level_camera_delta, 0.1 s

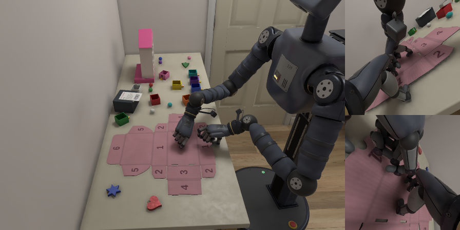R 25 848 868, -36 93 5, -18 -1 -98, 30, tips 12 16 107, 16 78 107, 6 43 74, -10 40 66, -21 39 60. L 143 832 859, -41 91 3, 91 41 -8, 35, tips 17 -11 109, 16 -78 107, 6 -44 74, -10 -41 66, -22 -39 60. Base. Camera 849, -1 62 79, 100 2 0

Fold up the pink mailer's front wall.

R504522503501500497503t509497503i500500502m500500499r500500500l500500500 L489490497501495513485t498492497i500500500m500500500r500500500l500500500 B500500500
